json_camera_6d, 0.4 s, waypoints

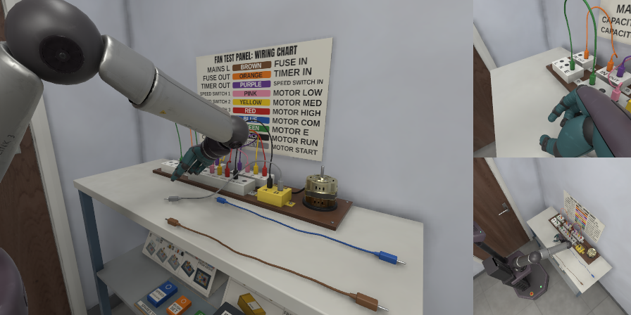R -177 50 685, -69 72 9, -14 -25 96, 12, tips 15 28 124, 15 66 125, 6 43 74, -10 40 66, -22 39 59. Base. Camera 302, 0 -97 -25
{"arm": {"position": [-0.177, 0.050, 0.685], "rotation": [-0.713, -0.646, -0.273, -0.139, -0.252, 0.958], "gripper": 0.012, "thumb": [0.015, 0.028, 0.124], "index": [0.015, 0.066, 0.125], "middle": [0.006, 0.043, 0.074], "ring": [-0.010, 0.040, 0.066], "little": [-0.022, 0.039, 0.059]}, "base": [0.000, 0.000, 0.000]}

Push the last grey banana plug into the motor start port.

{"arm": {"position": [-0.176, 0.109, 0.700], "rotation": [-0.715, -0.644, -0.273, -0.138, -0.252, 0.958], "gripper": 0.012, "thumb": [0.015, 0.028, 0.124], "index": [0.015, 0.066, 0.125], "middle": [0.006, 0.044, 0.074], "ring": [-0.010, 0.040, 0.065], "little": [-0.021, 0.039, 0.059]}, "base": [0.000, 0.000, 0.000]}
